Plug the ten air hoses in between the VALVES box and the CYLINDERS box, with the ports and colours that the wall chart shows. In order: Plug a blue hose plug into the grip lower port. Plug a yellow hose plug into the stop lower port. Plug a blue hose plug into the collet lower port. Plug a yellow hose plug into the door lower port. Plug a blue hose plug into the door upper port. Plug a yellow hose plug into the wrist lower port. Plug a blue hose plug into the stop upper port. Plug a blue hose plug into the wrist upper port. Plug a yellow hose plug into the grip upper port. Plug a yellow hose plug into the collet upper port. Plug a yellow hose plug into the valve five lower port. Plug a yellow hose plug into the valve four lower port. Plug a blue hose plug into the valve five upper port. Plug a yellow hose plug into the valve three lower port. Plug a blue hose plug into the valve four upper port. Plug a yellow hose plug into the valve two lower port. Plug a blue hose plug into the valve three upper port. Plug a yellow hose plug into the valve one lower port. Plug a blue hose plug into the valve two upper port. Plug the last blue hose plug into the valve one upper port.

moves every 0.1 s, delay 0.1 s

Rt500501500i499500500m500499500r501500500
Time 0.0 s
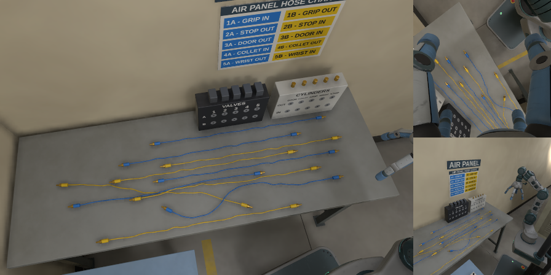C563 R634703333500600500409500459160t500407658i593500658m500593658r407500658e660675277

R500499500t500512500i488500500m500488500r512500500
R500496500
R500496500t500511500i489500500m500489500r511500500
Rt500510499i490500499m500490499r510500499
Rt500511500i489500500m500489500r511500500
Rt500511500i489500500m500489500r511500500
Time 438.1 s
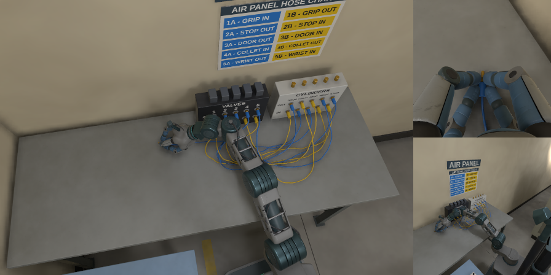C563 R451800397427568509557552564016t500484658i515500657m500519658r483500659e539753338

Rr509500496
Rm500492497r509500495
Rm500491497r510500495
hold
Rm500490497r510500495
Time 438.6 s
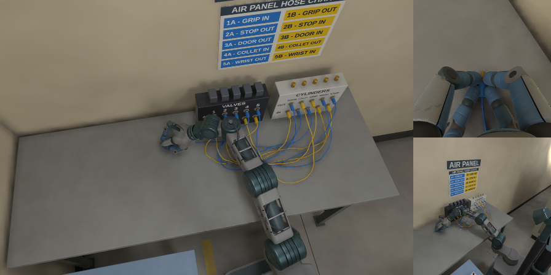C563 R451800397427568510557552564015t500484658i515500657m500519658r483500659e539753338

Rm500490496
Rr511500494
R499502500m500489495
hold
Rm500488495r512500494
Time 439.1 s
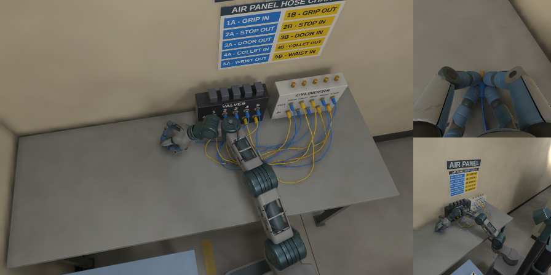C563 R451800397427568510557552564015t500484658i515500657m500518658r483500658e539753338

R500500500
R500497500r513500493
R500493500m500487494
R500490500r513500493
R502487500500503500500m500491496r508500496
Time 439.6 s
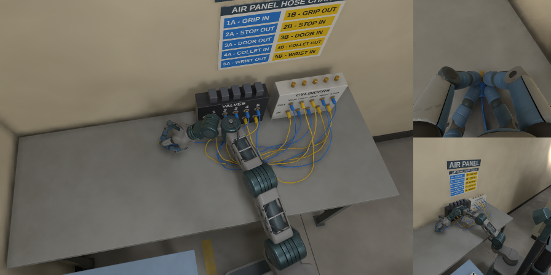C563 R451798397427568509557552564008t500484658i515500657m500512656r490500654e539754338

R504485500500507500500m500502501r497500502
R510481499500513500500m500504501r495500503
R520478499500520500500m500504501r495500503
R528477499500526500500
R533478499500530499500r498500501
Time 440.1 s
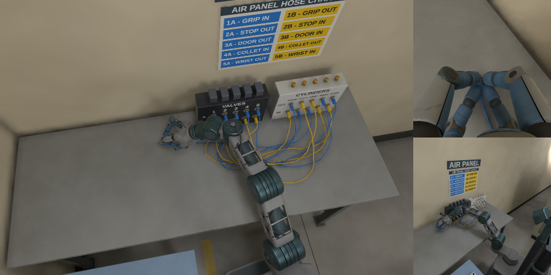C563 R457789398431568526570553549011t500484658i515500657m500515657r486500657e543736322

R534481499500532499500
R535482499500533499500
R536484500500533499500
R536484502499533499500e490492464
R539484503499533498500
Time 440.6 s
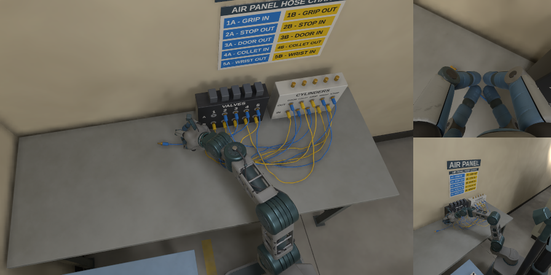C563 R476779398456568559585553502012t500484658i515500657m500515657r485500657e543725298

R542485504500533498500
R544486508500528499500
R543489511500517499500
R536494514500508499500
R523500515
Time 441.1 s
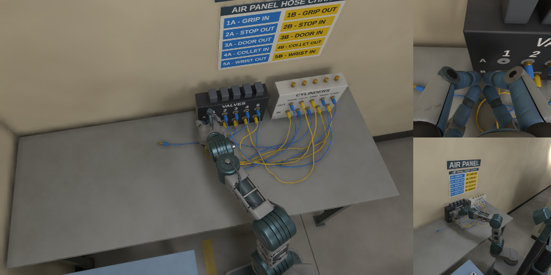C563 R499772402486568572578552466012t500484658i515500657m500515657r485500657e542725293

R510503512500501500500
hold
hold
R500500500
hold
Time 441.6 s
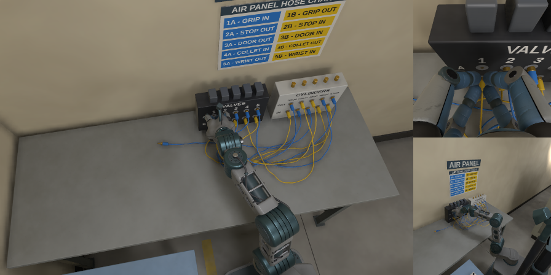C563 R504773406487568572578552464012t500484658i515500657m500515657r485500657e543725295

R500499499t500494500i506500500m500506500r494500500
R495495491500495499500t500490500i510500500m500510500r490500500
R487491482500488499500
R474493479500480500500
R461499481500475500500r497500500
R454504486500471500500
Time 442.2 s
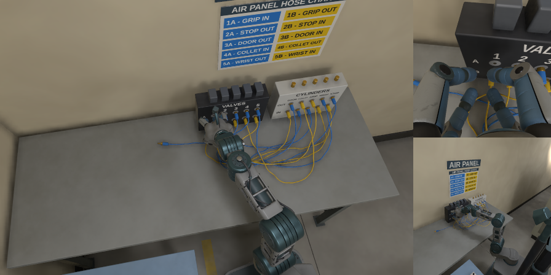C563 R495770399473568568584551482031t500475658i525500657m500525657r475500657e547724292

R452507489500470500500
R454510493499470501500
R453513496499469501500
R453516499500469501500
R453519502500470501500
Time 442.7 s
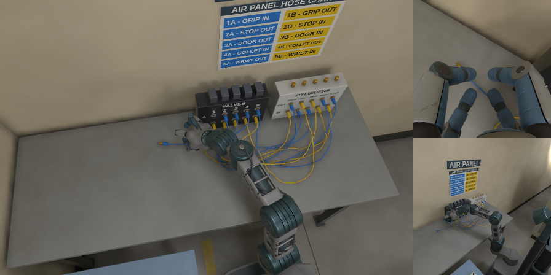C563 R469775394443569544582551527032t500474658i525500657m500525657r474500658e545728309

R457522505500472501500
R465525508500476502500
R477523509500482502500
R487519508500488501500
R495512505500494501500
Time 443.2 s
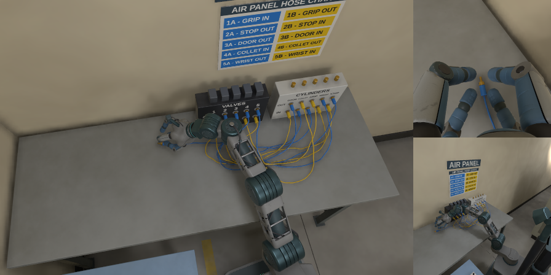C563 R451786397430569517564551558032t500474658i525500657m500525657r474500658e538748334

hold
R499500500500499501500
hold
hold
hold
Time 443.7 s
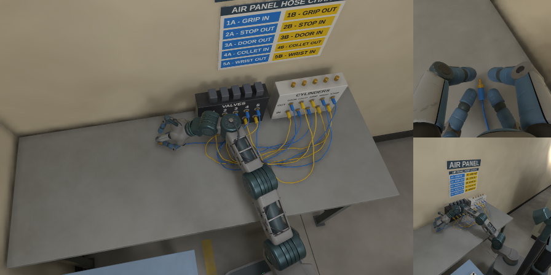C563 R450789397429568515561551560032t500474658i525500657m500525657r474500658e538751336

hold
R498506499
R496513497
R497518497499500500500
R499518499
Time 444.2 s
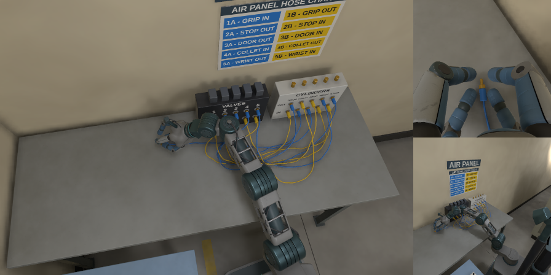C563 R449793396428568514561552560032t500474658i525500657m500525657r474500658e538749334

R501516501
R500511500
R500505496
R500501493
R499499491
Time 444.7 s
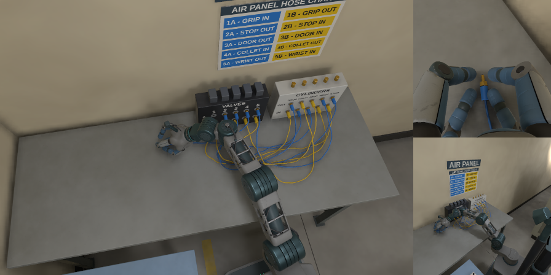C563 R449798395428568514561552559032t500474658i525500657m500525657r474500658e538747333

R499500492
R501500496
R502500500
R503502503
R503504504t500506500i495500500m500496500r505500500
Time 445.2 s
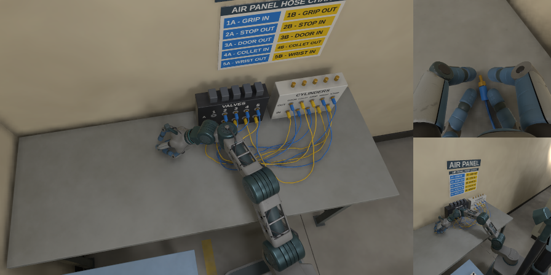C563 R449798394428568514561552559032t500474658i525500657m500525657r474500658e538746331

R502505503
R501505501t500506500m500496500r505500500
R500504500t500506500i495500500m500496500r505500500
R500504500t500506500i495500500m500496500r501500500
Rt500506500i495500500m500496500r499500500
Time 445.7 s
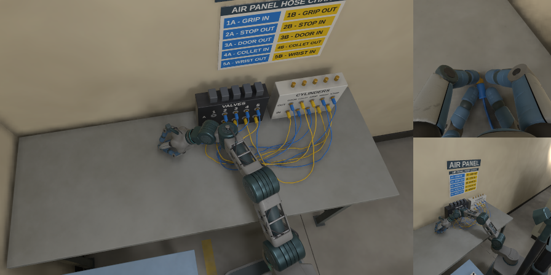C563 R450800394428568514561552560018t500483658i519500657m500520657r480500658e538746332

R500503500500500500500t500506500i495500500m500495500
Rt500506500i495500500m500495500r499500500
Rt500506500i495500500m500494500
Rt500506499i495500500m500493499
Rt500495499i502500500m500497499r506500500
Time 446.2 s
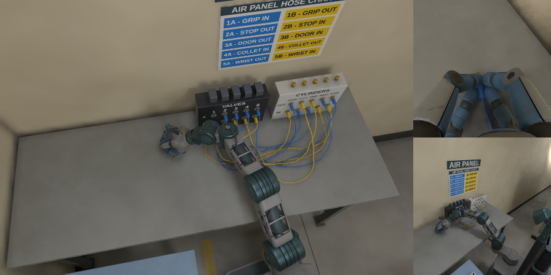C563 R450800394428568515561552560008t500491658i513500658m500518659r479500657e538746331

Rt500493499m500496498r507500500
Rt500494499r508500500
Rr508500499
R499503500m500494497r508500498
Rr508500497
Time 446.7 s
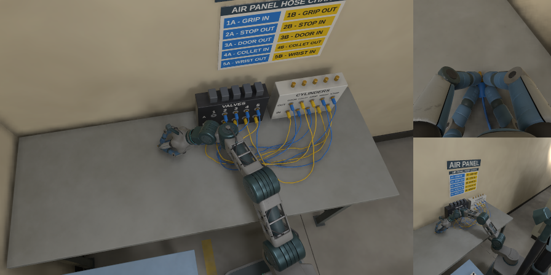C563 R450800394428568514561552560015t500485657i515500658m500519659r482500659e538746331

Rm500493497r508500497
Rm500492496r509500496
Rm500491496
Rr510500496
Rm500490496r510500495
Rm500489495
R500502500r511500494
Rm500488495
Rr512500494
Rm500487494
Rm500487494r513500494
Rr513500493
R500501500m500486493r514500493
R500498500m500485493
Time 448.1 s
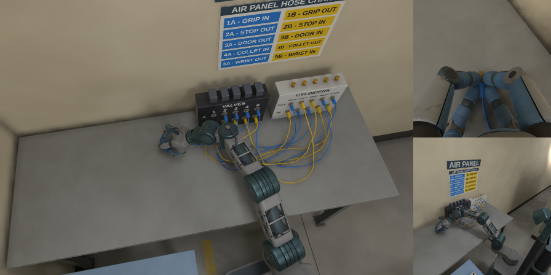C563 R450800394428568514561552560015t500485657i515500658m500518658r482500658e538746331

R500494500r515500493
R500489500m500484493
R502486500500502500500m500484492r515500492
R505484500500506500500m500483492r516500492
R512480500500511500500
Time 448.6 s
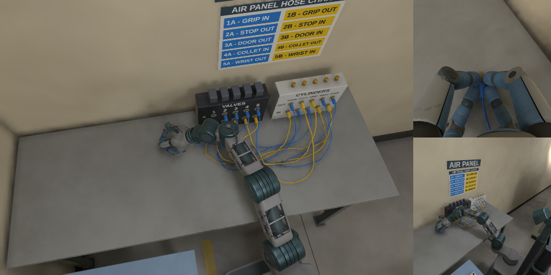C563 R451796394429568516563552558014t500485657i515500658m500518659r482500658e539743329

R523476500500517500500m500483491r517500491
R533475501500522500500m500482491
R538476500500526500500r518500491
R540479501500528499500
R540481502500529499500m500481490r518500490
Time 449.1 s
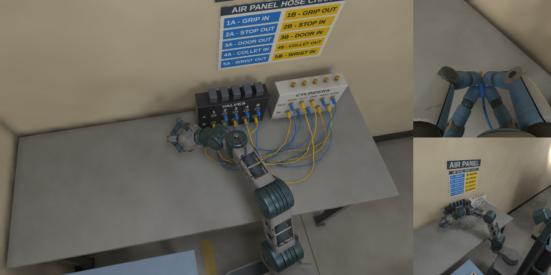C563 R466784396438567541579553532014t500485657i516500658m500518658r482500658e546728308

R540483504500529499500r519500490
R540485505500529499500m500480490
R541486506499529499500m500480489
R542486507499529499500r520500490
R541489510500527499500m500479489r520500489
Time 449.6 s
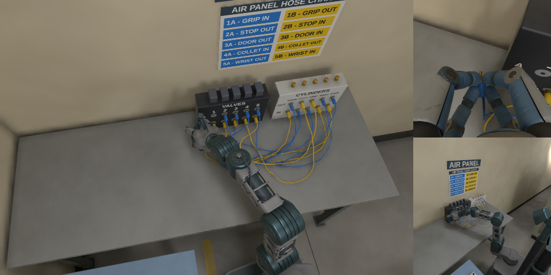C563 R488775399467568565584553488014t500485657i516500658m500518658r482500658e546724293

R536492512500523499500
R527497514500519498500m500479488r521500489
R516501514500514499500m500478488
R506503511500508499500r521500488
R503502506500504499500r522500488
